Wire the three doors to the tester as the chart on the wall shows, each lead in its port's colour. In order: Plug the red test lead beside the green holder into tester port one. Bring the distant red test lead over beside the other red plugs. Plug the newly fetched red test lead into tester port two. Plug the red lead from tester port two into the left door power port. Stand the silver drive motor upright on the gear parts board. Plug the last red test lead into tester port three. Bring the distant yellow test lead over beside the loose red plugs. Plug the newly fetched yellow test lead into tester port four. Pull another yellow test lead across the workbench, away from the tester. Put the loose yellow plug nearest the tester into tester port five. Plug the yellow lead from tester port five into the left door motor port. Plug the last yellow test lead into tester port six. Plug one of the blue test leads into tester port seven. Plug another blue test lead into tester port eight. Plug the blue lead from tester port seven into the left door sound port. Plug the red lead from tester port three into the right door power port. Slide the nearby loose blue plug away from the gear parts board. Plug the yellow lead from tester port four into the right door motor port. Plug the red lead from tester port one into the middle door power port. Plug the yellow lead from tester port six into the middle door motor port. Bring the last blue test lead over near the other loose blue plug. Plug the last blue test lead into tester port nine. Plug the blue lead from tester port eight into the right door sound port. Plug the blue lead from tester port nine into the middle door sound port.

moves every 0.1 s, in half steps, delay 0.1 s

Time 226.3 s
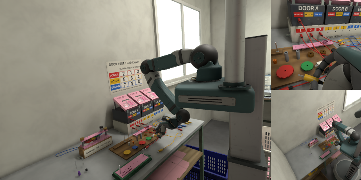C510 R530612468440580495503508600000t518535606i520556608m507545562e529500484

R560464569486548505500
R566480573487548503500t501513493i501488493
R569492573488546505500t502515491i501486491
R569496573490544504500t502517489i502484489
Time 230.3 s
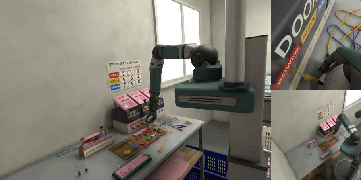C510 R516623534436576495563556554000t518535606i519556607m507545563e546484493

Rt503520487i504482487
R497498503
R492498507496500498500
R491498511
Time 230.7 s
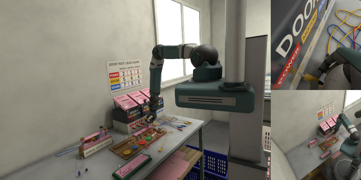C510 R516623534436576494563556554000t518536606i519556607m507545563e546484493

R489498515
R488498513503500500500
R485500516505500503500
R485502516508500503500
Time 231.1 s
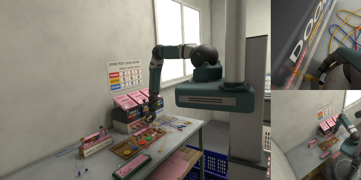C510 R515623535436576494563557553000t517536605i519556608m507545563e545485493

R488500516508500503500
R494502511508500503500
hold
hold
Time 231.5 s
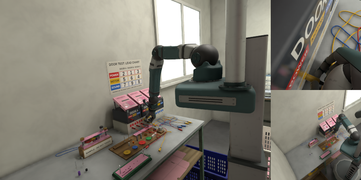C510 R514623536434575498561556556000t517536605i519556607m507545563e545485493

R494500508t504518489i504483489
R495500507t502509496i502492496
R498500504t500499500i500500501
R500500503t500497500i500502500
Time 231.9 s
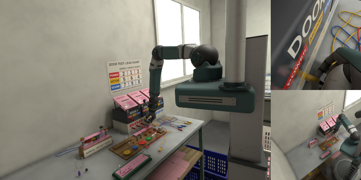C510 R514623536434575498561556556000t517535606i519556607m507545563e545485493

Rt500496501i499505500
Rt500493501i499509499m500499504
Rt500493502m500499506
Rt500497500i499504500m500500506
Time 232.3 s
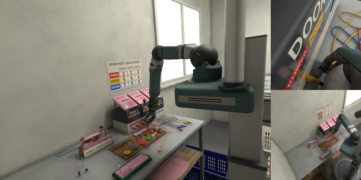C510 R514623536434575498561555556010t517529607i518563607m507544565e545485493

R502498499t501503500i500500501m500499508
R510490496500502500500t501504499i500497500m500499505
R520482496500504500500t500504499i500496500m500499504
R529474491500504500500t500501499i500498499
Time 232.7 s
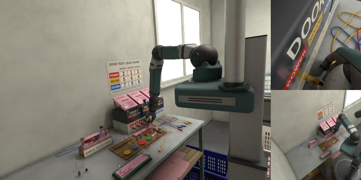C510 R515622536434575498562555556008t518530607i518564608m507543573e546483493

R537472484499506498500t500502500i500499500
R538472480t500499500i500499500
R537472478502500499500t500501501
R534470487508482493500t500501499i500498499
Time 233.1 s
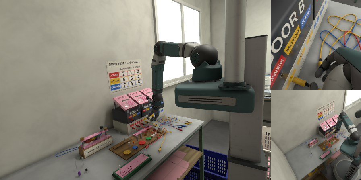C510 R524615532434575500563555554006t517531606i518562607m507543574e550476493

R531466502514462485500t501500500i500500501
R527470516521440479500t500501500i500500501
R525478523528428471500
R523486530529420467500
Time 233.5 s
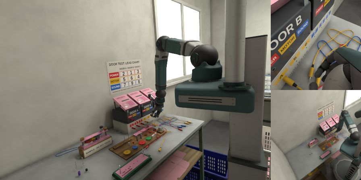C510 R530610533445583491548540578005t518532606i518562608m507543574e555470493

R523494530531420462500
R524498527530422461500
R522500526530424458500
R522510526531424457500
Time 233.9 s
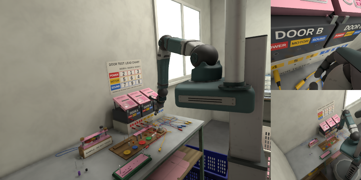C510 R537609540482598489497511599005t517533607i518561608m507543574e558471494

R522526526530426455500
R520552523529432457500
R517572520525440459500
R512566514519458470500
